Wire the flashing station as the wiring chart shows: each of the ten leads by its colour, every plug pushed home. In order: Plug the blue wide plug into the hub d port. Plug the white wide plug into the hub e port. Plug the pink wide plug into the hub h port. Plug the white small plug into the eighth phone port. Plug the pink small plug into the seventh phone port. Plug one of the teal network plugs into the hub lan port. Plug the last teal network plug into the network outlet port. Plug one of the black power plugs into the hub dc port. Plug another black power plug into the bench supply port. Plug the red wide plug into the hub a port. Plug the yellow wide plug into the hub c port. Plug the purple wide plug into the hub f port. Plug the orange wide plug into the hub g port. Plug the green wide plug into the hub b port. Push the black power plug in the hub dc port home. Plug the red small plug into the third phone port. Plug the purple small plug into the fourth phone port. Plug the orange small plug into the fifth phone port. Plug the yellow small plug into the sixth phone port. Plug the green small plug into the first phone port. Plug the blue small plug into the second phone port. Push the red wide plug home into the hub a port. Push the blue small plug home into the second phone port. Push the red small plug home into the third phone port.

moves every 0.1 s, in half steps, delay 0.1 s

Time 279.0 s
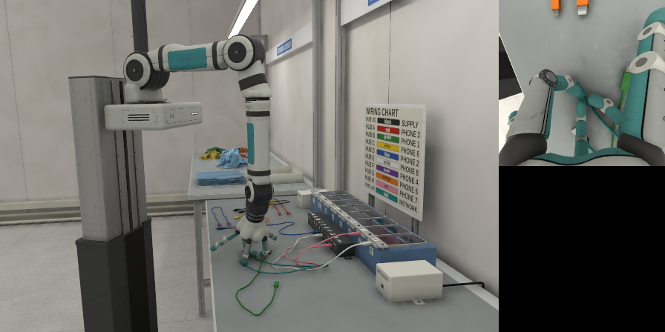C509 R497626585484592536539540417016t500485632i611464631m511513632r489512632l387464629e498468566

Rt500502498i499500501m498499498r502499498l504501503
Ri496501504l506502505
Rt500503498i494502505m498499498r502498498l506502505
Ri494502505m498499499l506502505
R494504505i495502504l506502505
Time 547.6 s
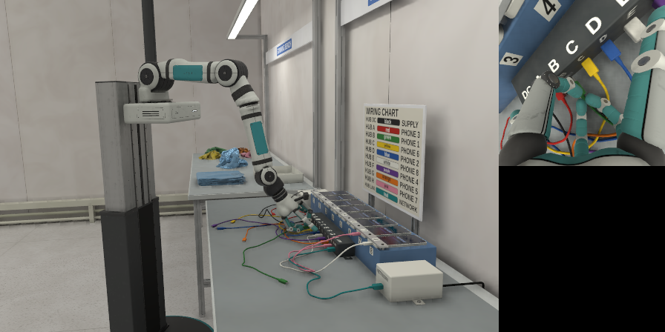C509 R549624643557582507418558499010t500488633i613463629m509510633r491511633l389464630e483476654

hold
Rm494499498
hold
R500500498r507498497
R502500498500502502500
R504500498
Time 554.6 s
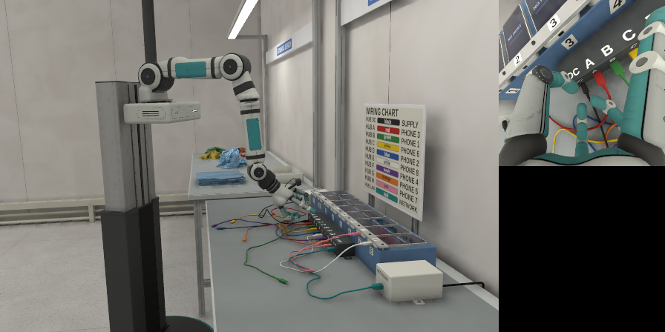C509 R550615661570571509430571491029t500478632i610464631m513518632r487518632l391465633e487471662

R504528500i502499498
R502518500i504499496l496499496
Ri504499496
R498500498i504499496
Ri502499497
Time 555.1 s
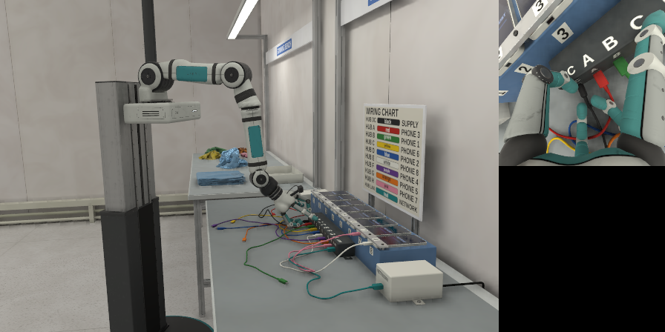C509 R551621662570571509430571491030t500477633i610465632m514518632r487518633l392465633e487477663

Rm500501501
hold
Rt500502500i504498496m499500501r501498500
Rt500505500m497497500r503496500
Rt500505500m497496500r503496500
Rt500505500m497496500r503496500
Rt500505500m497496500r503496500
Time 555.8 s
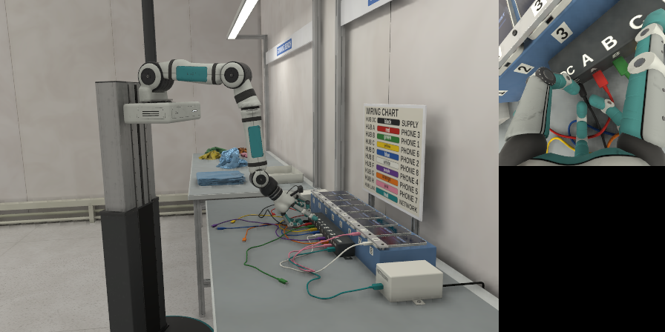C509 R551622662570571509430571491022t500481633i610464632m512515633r489515633l392465633e487478663

Rt500503500m498498500r501498500
Rt500502498i501500499m498498498r502498498l497499497
Rt500502498i499501501m498498498r502497498l499499499
Rt500502499i498501502m498498499l500499500
Ri498501501l501500500
Ri499500501
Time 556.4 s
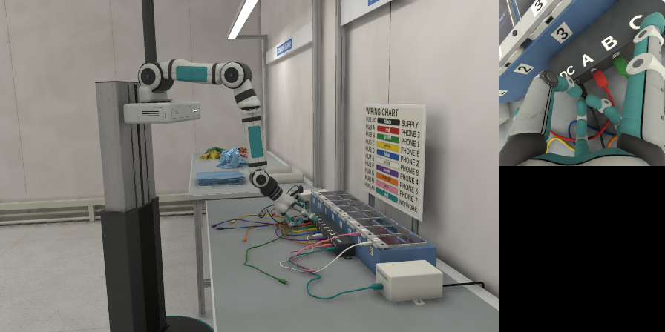C509 R551622662570571509430571491011t500487631i608465634m508511631r492511631l392465634e487478663

Rt500500501i505498495m500500501r500500501l495499495
Ri505498496m499500500l495499495
R496502498t500501500i501500499m499499500r501500500l499500500
R496506498t500500501i504499497m500500501r500500501l497499498
R502504500
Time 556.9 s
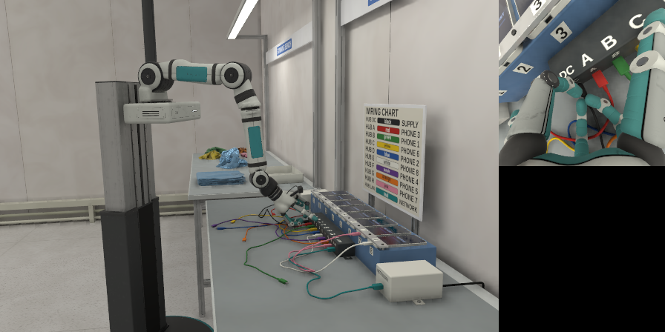C509 R551622662570570509430571491010t500487632i610464632m508510632r492510632l389464631e487478663

R508498501r500501501
R514494503i500500499
R518494502m500501502
R522494502i501500498r500501502
R524496502i502499498r499501502
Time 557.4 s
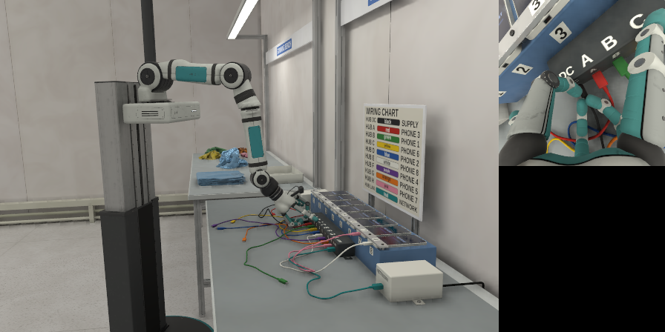C509 R552622662570571509429570491012t500487633i609464632m508513632r493511632l387463629e487478663

R524496502i502499498
R524498502m500497501
R524502502i504499496m500495501
R522502504
Rm500494502r498502504
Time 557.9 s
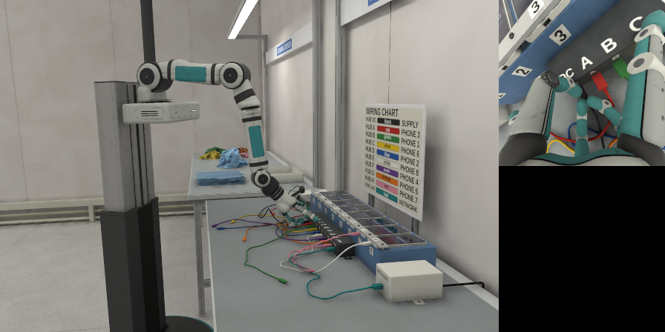C509 R552622661569572509429570491012t500487633i610464632m508515632r493510631l387463629e487478663

Rm500493501
hold
Rm500492501r498503505
R520500504t500498500m501493501r496505505
R508500501t500494500m504496501r493509505
R496498500t500491500m507500501r490514505
R494498501m507502500r490515504
R496496500m505505500r493510502
R494494501m504505500r500501499
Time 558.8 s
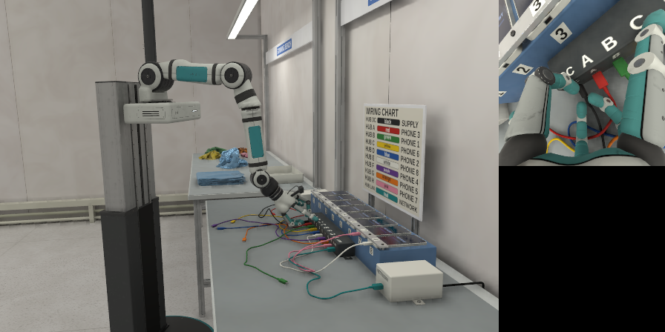C509 R552622662570571509430571491027t500479633i610464632m513513634r485520635l387463629e487478663

R492494501m503505499r501499498
R494496501m502505500r502497498
Rm501505500r502497498
Rm500504501
Rm499503501
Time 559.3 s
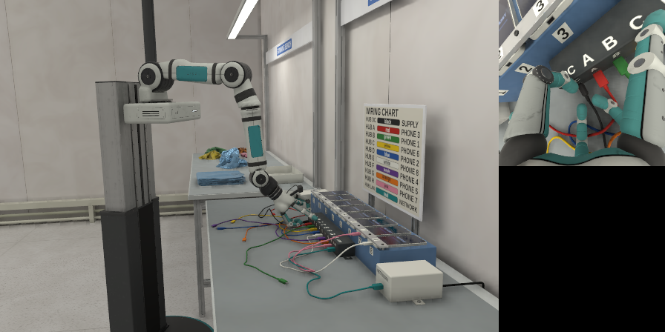C509 R551621662570570509430571491031t500477633i610464632m516518632r486520633l387463629e487477663

hold
Rm499502501
R498500498m499502501
R498504498m499502501
R498506496
R498504496m499501500
hold
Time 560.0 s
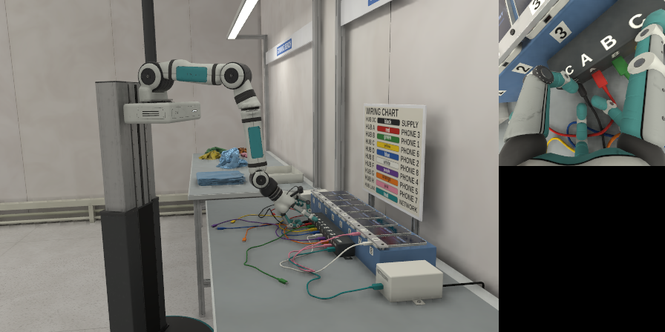C509 R551622661570571509430571491030t500477633i610464632m514519633r486519633l387463629e487478663

Rr501500500
hold
Rt500502500i503499497m499500501r502499500
Rt500505499m497496500r504497500
Rr504497500
Rt500505500m497496500r503496500
Rt500504500m497496500r503496500
R498498500t500504500m497496500r503496500
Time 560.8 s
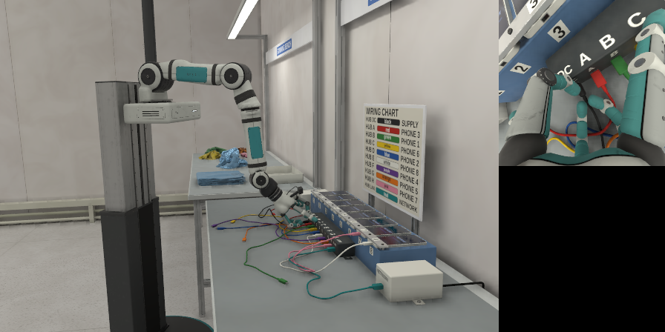C509 R551623661570571509430571491020t500483632i610464632m510515632r489515633l387463629e487478662

Rt500501499i502499498m499499499r501499499
Rt500502499i500500499m499498499r502498498l503501502
Ri499500501r502498498l504501504
Ri498501502m498498499l504501504
Rm498499499l506502505
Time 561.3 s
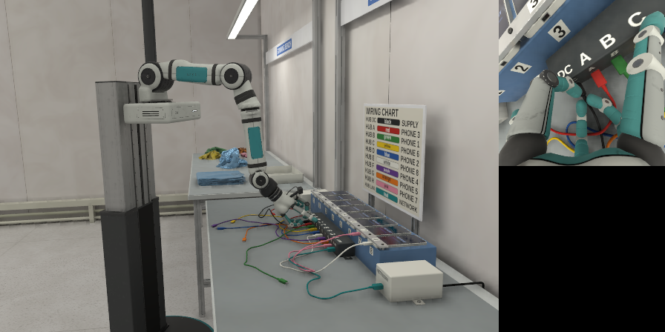C509 R551623661570571509430571491014t500487631i608465634m510512632r490513633l390464632e487479662

Ri499500501l504501503
Rl502501501
R500502500
R500504500
R504502500i499501501
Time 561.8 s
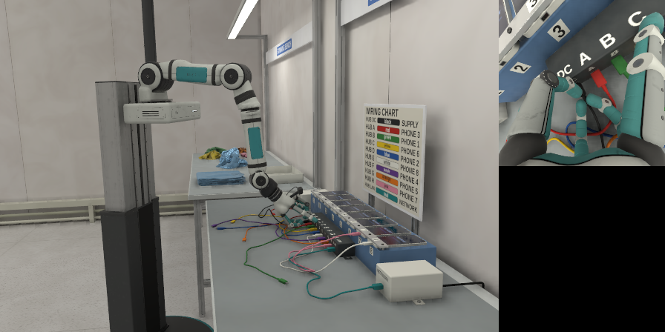C509 R551623661570571509430571491013t500487631i608464634m510511632r490512632l398467638e487479662

R510500501
R514498501
R516496500
R520496502
R522496502
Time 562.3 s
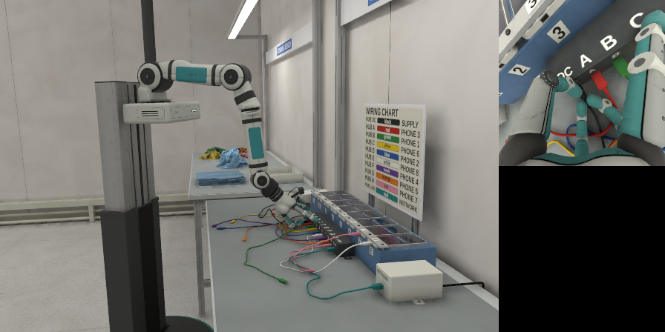C509 R552623661570571509429570491015t500487631i609464633m510513632r490514632l398467638e487479663

R524494504
hold
R522494502
hold
R522496500
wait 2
R522498502
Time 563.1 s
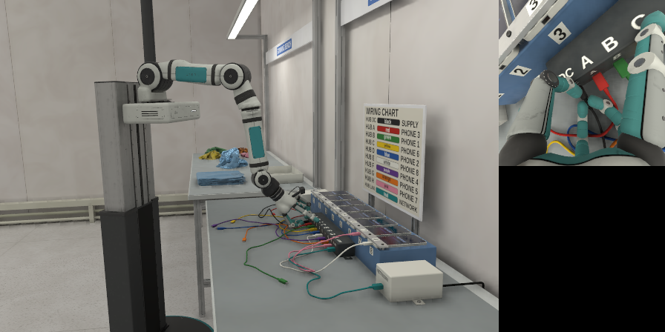C509 R552623662569572509429570491017t500487631i609464633m510515632r490516632l398467638e487479664

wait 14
R508498499l498499498
R496498498t500498501i499501501m499497500r501497500l494498495
R492498499t500494501i502500498m502501500r499501500
R494496499t500491501i503499497m504505500r497504500l489496490
R494494499t500492501i505499496r496505500l489496490
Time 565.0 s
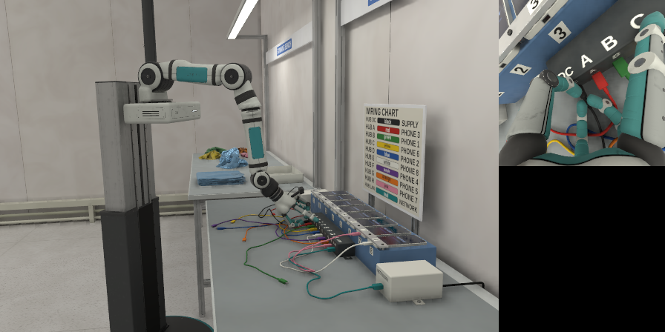C509 R552623662570571509430571490016t500485632i608465633m510513632r490514633l397467638e487479663

R492494499m504505500r496505500
Rt500498500m503505501r498502500
R496498498l496499496
Rm502504502l496499496
R496498498m502504502
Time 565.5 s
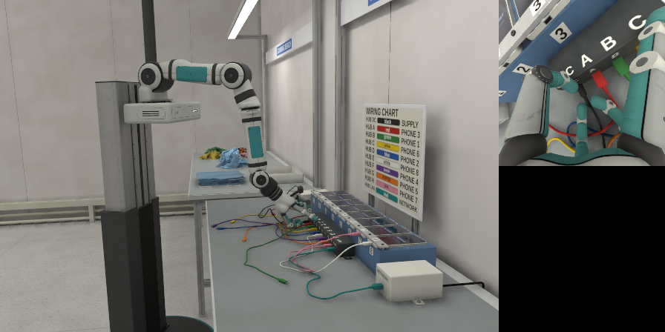C509 R551622661570570509430571491031t500477632i612464630m514519632r486519632l389464631e487478662

Ri502499498
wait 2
R496500502i500500499
R498500504m501503501
R499498506
R499498506m500502501
R498498504i500500501
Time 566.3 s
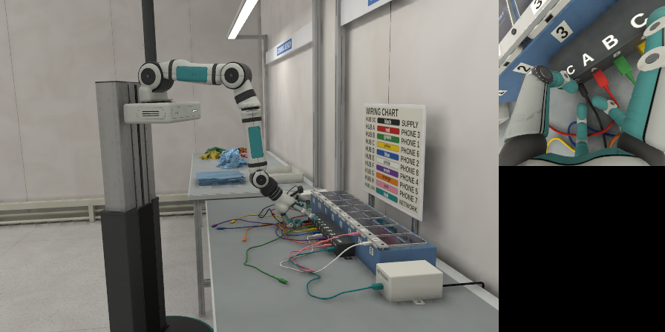C509 R551622662570571509430571491031t500477632i612464629m515520633r486519632l389464631e487478663

Rm499501501
Ri500500501
Rr500500501
Rm499500500
Ri501500499m498500500
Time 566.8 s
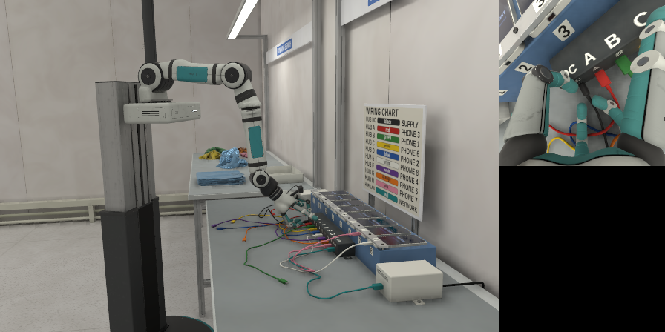C509 R551622663570571509430571491031t500477633i612464630m514520633r486519633l389464631e487478664

Rt500498500m500501500r499501500
R498496496m500502500r499502500
R495492492
R495484494
R493476495
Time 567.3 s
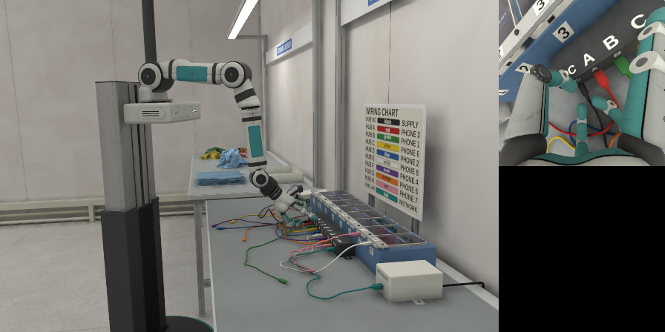C509 R551621662570571509430571491034t500475633i611464631m514520633r485520633l389464631e487477663

R489470495
R482468496m501499499
R475466494
R475468494
R484480498
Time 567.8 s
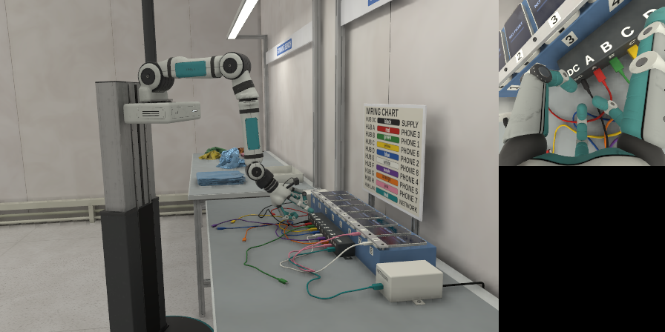C509 R547613661570571509430571491034t500475632i611464631m515520632r485520633l389464631e486469661

R494492499
hold
hold
R506516499t500502500m499499500r501498499l498499498
R512530501t500505500m497496500r503495499
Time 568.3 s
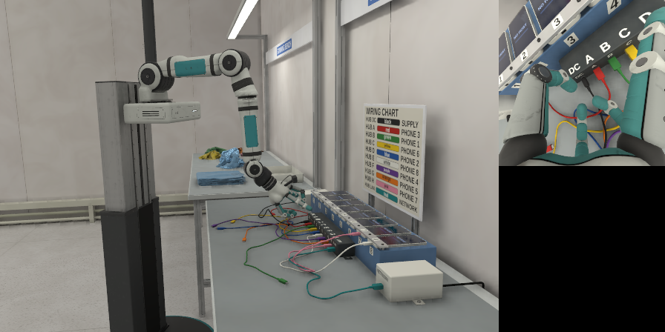C509 R546612661570570509430571491034t500475632i611464631m515520632r485520633l389464631e486467661

R512532501t500508500m495493500r505492499
R510528501t500510500m494492500r504494500
R506522501t500502499i500500499m499499499r501499499l500500499
R502518500t500499500i501499498m499500500r501500500l499500499
R500510500t500501500m499498500r502497500
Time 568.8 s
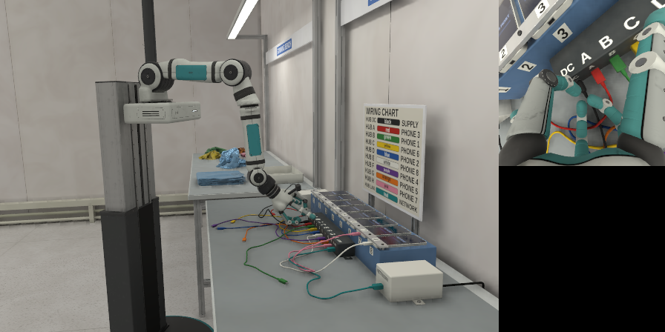C509 R549621661570570509430571491019t500483632i609465632m510514632r489514632l390464632e487476662

Rt500501500i503499497m499499500r500499500
Rt500503499i502500499m499499499r501499499l499500499
Rt500502500i504499496m499499500r501499500l497499497
Rt500501500i503499497m499499500r501499500l498499498
Rt500501500i500500499m499499500r501499500l499500499
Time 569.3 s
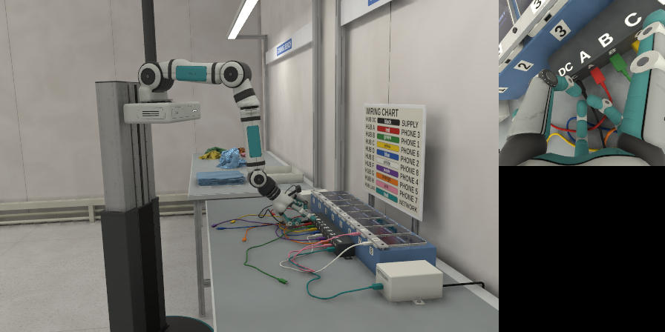C509 R549621661570570509430571491015t500485632i610464631m509513632r491513632l391464632e487477662

Rt500501500i502499498m499499500r501499500l497499497
Ri501500500l498499498
R500498498i502499498l496499496
R502502498i499500500l497499497
R502506500t500501499i497501502m499499499r501499499l500500499
R504506502t500501500i502499498m500499500r500499500l497499497
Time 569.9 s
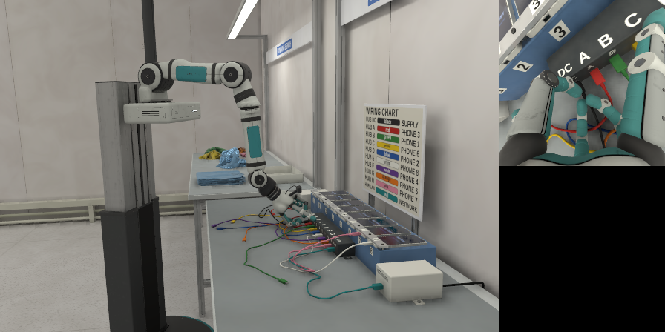C509 R550622661570571509430571491012t500486632i609464632m508512632r492511632l390464632e487477662

R504504502t500501499i502499498m499499499r501499499l499500499
R504502500i502500499l499500499
R506502499t500499501i504499496m500501501r500501501l497499498
R510500501i504499496m500501502r500502502l495498495
R512498501i504499496r500502503
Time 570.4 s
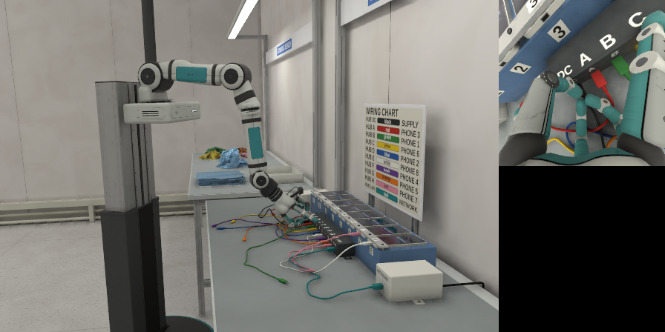C509 R551623661570571509430571491009t500487632i610464632m508510631r492509631l392465633e487479663

R516496500m500502503
R522496502r500502504
R526496501r500502504
R528498501500498498500m500500503
R528498501
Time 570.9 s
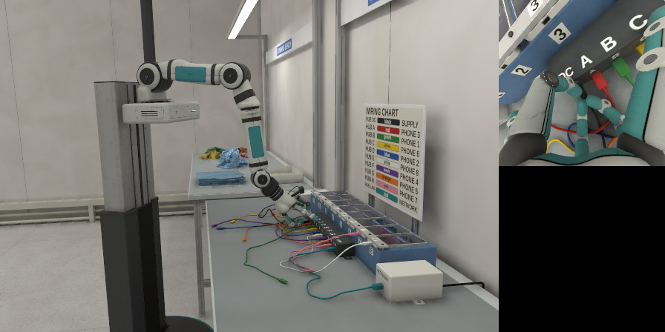C509 R552622661569572509429570491012t500486632i613464629m508513632r493511631l387463629e487479663

Rm500498503r498502505
R526500503m500496503
hold
Rm500495503r497502506
R528500503m500494503
R529498505
Rm501493502
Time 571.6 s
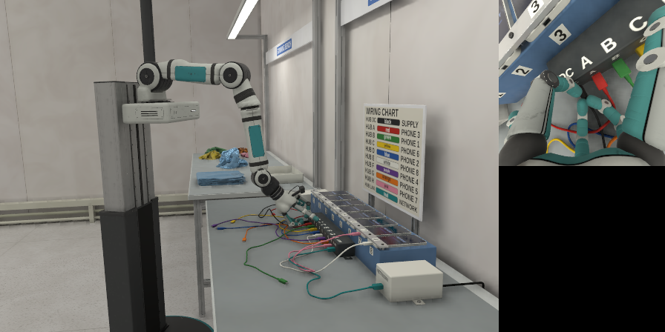C509 R552622661569572509429569491013t500486632i613464629m508514633r493511632l387463629e487478663

R531498505r496502505
Rm500491500r496501505
R531498505
Rm500490499r495501505
Rm500489499
R529498505t500498500m501490498r493502505
R512498501t500495500m504493498r491506505
R496498498t500492500m507497498r487510504
R494500499t500492500m506500497r487512504
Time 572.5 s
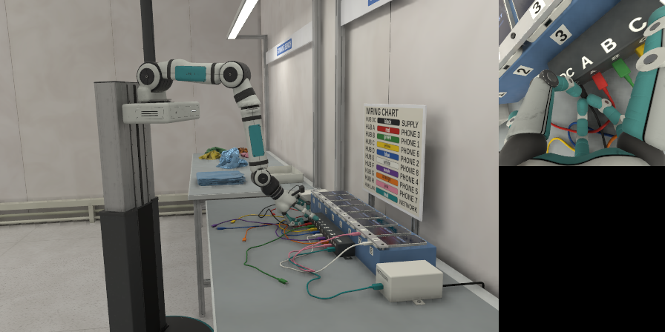C509 R552621661569572509429570491014t500485633i613464629m510513635r492511633l387463629e487477663

R494502501t500495500m502508499r489511502
R494498501m501509500r500502498
Rm500509501r504498497
Rm501508502r506497497
hold
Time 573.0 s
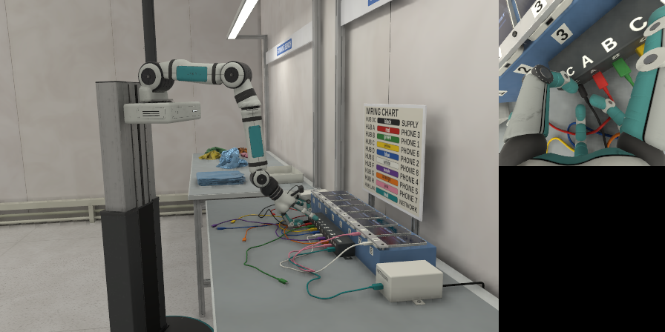C509 R551621661570571510430571490031t500477632i613464629m513517632r483520634l387463629e487477662

R496502500m501505501
R496504500m500504501
Rm500503501
hold
hold
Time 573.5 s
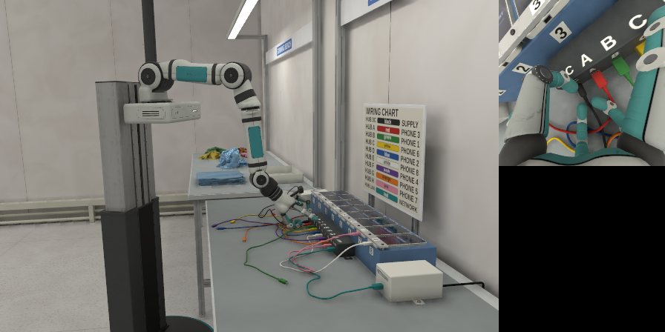C509 R551622661570571510430571490031t500477633i613464629m514520632r486519633l387463629e487478662

Rt500503500m499499501r502497500
R498500498t500505500m497495501r503496500
Rm495492500r503496500
Rt500505500m497496500r503496500
Rt500505500m497496500r503496500
Rm498497500r502498500
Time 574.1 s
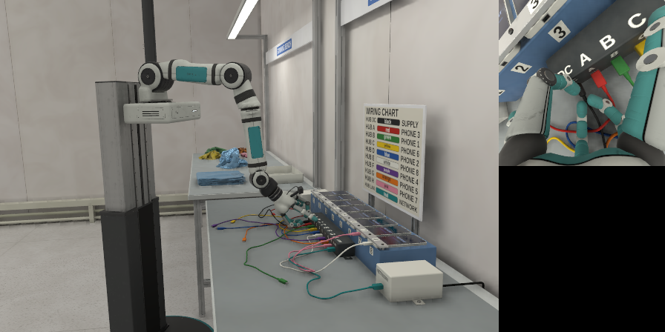C509 R551622661570571510430571490019t500483633i613464629m510514633r489515633l387463629e487478662

Rt500501499i498500502m498497499r502498498l502501502
Rt500501499i496501504m498497498r502497498l505502504
Rt500501499i494502505m497497498l505502505
Ri494502505l505502504
R498498500l505501504
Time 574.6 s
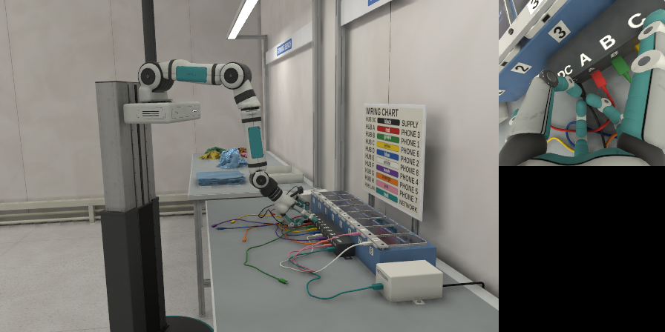C509 R551622661570571510430571490013t500486632i608465633m509511632r490512633l391465632e487478662

Ri495502504m498499499l505502504
R498500500l505501503
R498504500i496501503
R500506500l502501502
R504504502r503499499
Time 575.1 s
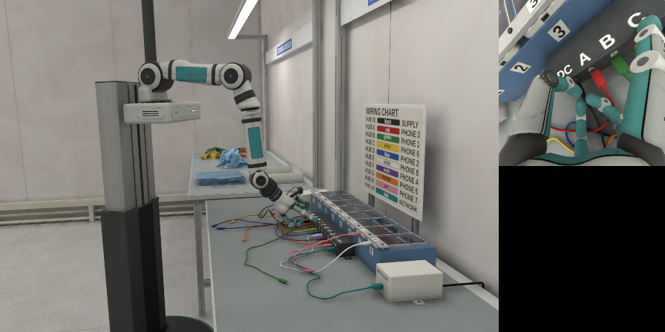C509 R551623661570571509430571490012t500486631i606465635m509510632r490511633l398467637e487479662

R510500501
R514498503
R516498502
R520498502l500500499
R524498502
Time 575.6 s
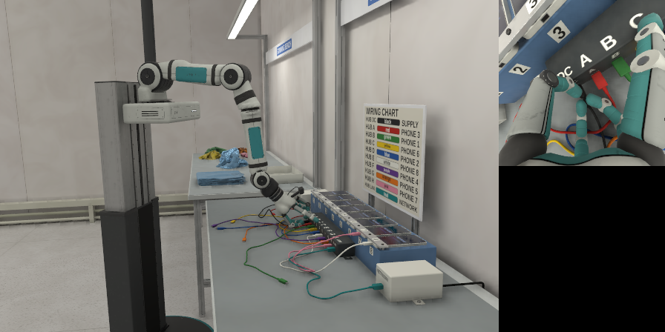C509 R552623661570571509430570490014t500486631i606464635m509512632r490513633l398467638e487479663

R528496503l500499500
R528496503l500499500
R528496503l500500501
R528494503
hold
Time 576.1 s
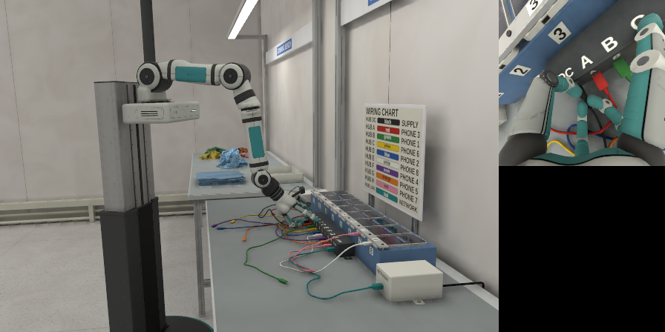C509 R552623661569572509429570490017t500486631i606464635m510514632r490515633l397466638e487479664

Rm497495499l497499497
Rl496499497
hold
hold
hold
R529496505
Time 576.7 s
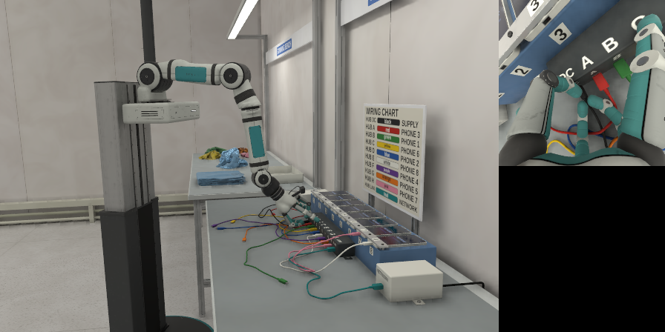C509 R552622662569572509429569490017t500486631i605465635m510515632r490516633l394466636e487479664

hold
Rr502494498
Ri496502503
hold
R527496505
hold
R527494505
hold
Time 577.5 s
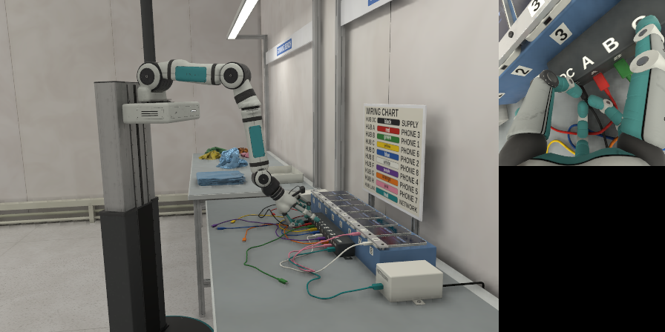C509 R552622662569572509429569490018t500486631i604465636m510515632r490516633l394466635e487478664

hold
R527496505
hold
R525496506
R510498501t500498500i501501500m498497499r500496498l498499498
R496500498t500492501i505500497m502502500r497501499l496498496
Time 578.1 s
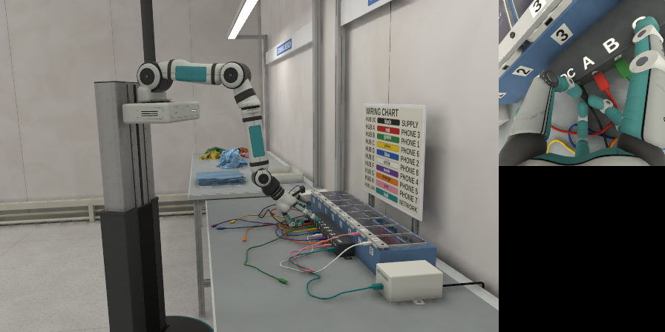C509 R552622662569572509429570490018t500486631i603465637m510515632r490516634l394466635e487478664

R496500498t500489501i508498494m504506500r496504499
R496498500i508498493m505507501r496506500
R496492500t500494501m505506501l497499497
R496488498t500496501m504505501r498503500
R496482498t500498501m503505501r499501500
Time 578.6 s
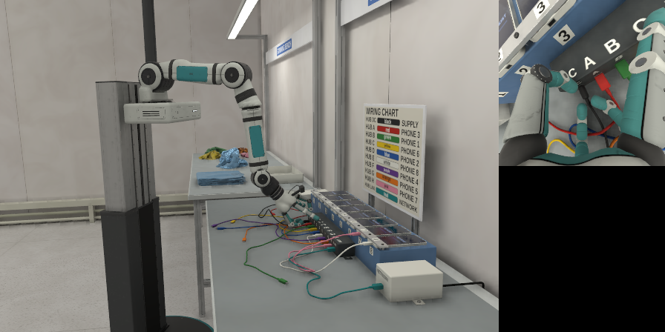C509 R552621662570571510430571490033t500476632i611464631m514519632r486520633l394465635e487478663

R494474499
R488470497m500501500
R482470496t500501500m499498500
R475468494
R474472497m499498500
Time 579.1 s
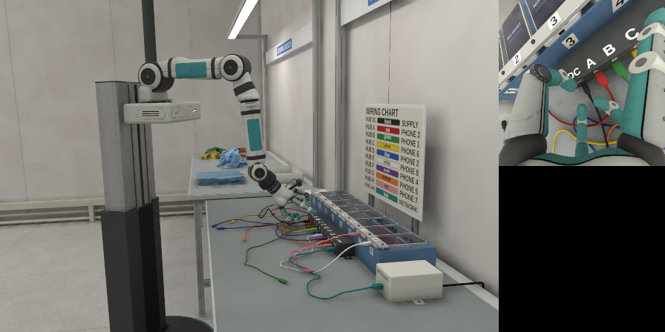C509 R549614661570571510430571490036t500475633i611464631m516522633r485521632l394465635e487471662

R482484498
hold
R498498500
hold
R498494500t500502500m499499500r501499500l493498494
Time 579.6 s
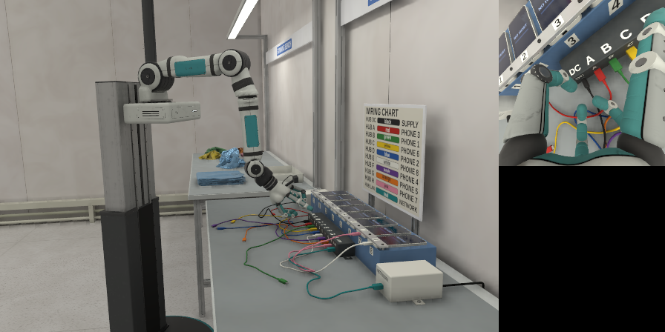C509 R546611661570571510430571490034t500475633i611464631m515521633r485521632l394465635e486467661

R498480498t500501499i502499498m499499499
R498462498t500504498i500499500m498497498r502497498l496499496
R498442498t500500499i502499498m500499500r500499500l497499497
R498432500t500502499i500500499m499498499r501498499l499500499
R498438500t500499501i501500499m500500501r500500501l498499498
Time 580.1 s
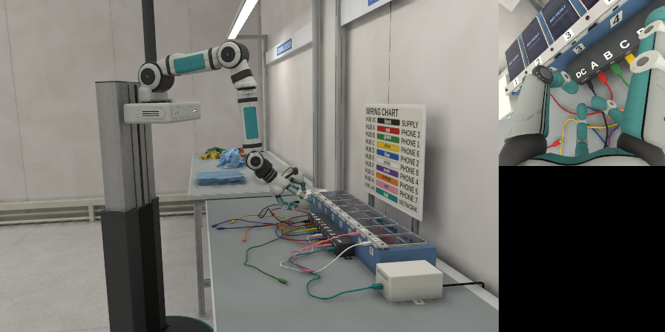C509 R546602661570571510430571490030t500478631i612463630m514519632r486519632l389464631e485459661

R498454500t500501500m499500500r501499500l499500499
R498476498t500499501m500500501r500500501l499500499
R498492498
hold
hold
hold
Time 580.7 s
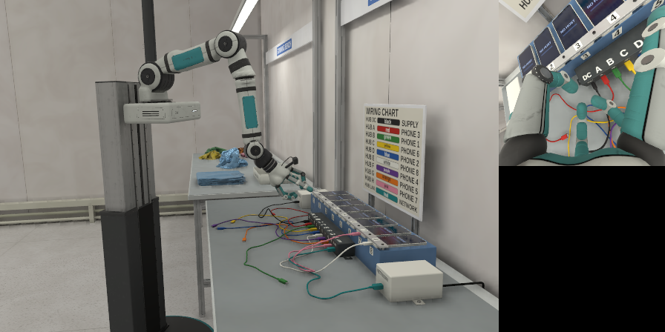C509 R546594661570571510430571490030t500477632i612463629m514519633r487518633l387464629e483450662

B502495500
B506486500
B511476500
B514467500
B518458500
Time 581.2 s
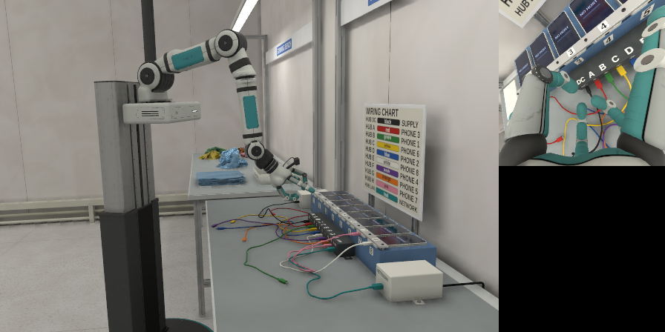C509 R548594653570571510430571490030t500477632i612463629m514518633r487518633l387464629e483450656

B521452500
B523447500
B524443500
B525441500
B526441500
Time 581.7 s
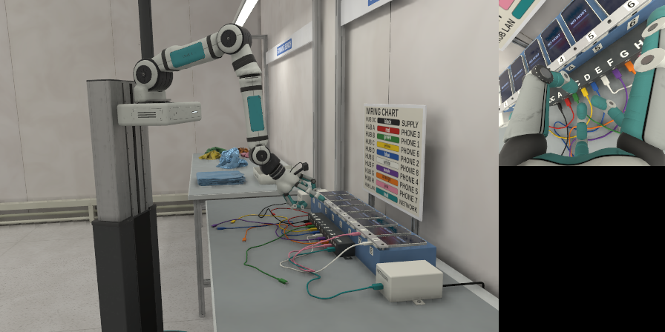C509 R552594622570571510430571490030t500477632i612463629m514518633r487518633l387464629e488450626

B525442499
B524445499
B522450500
B519456500
B516463500
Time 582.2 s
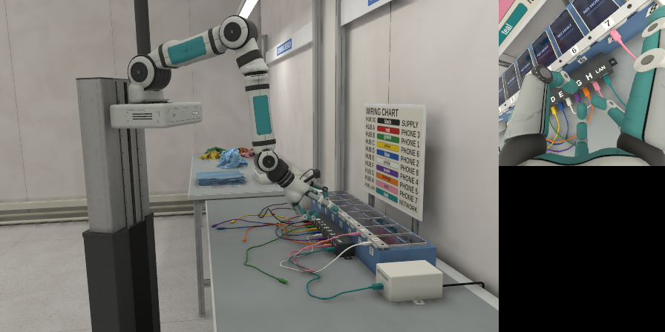C509 R557594588570571510430571490030t500477632i612463629m514518633r487518633l387464629e493450592

B512472500
B508481500
B504491500
hold
hold
